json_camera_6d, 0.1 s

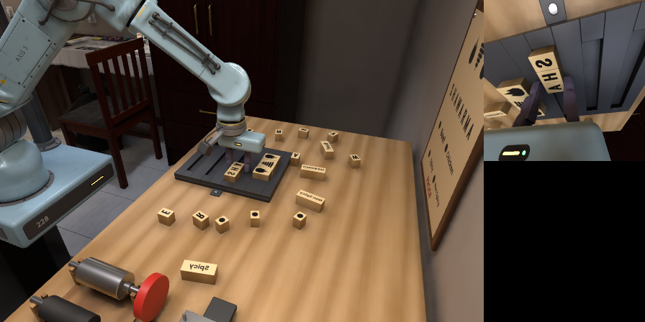R -23 5 761, 1 84 54, -92 -20 33, 34. Base. Camera 449, -1 -84 -54
{"arm": {"position": [-0.023, 0.005, 0.761], "rotation": [-0.384, 0.497, -0.778, -0.923, -0.199, 0.329], "gripper": 0.034}, "base": [0.000, 0.000, 0.000]}

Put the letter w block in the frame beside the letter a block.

{"arm": {"position": [-0.025, -0.004, 0.756], "rotation": [-0.392, 0.487, -0.780, -0.920, -0.205, 0.335], "gripper": 0.034}, "base": [0.000, 0.000, 0.000]}
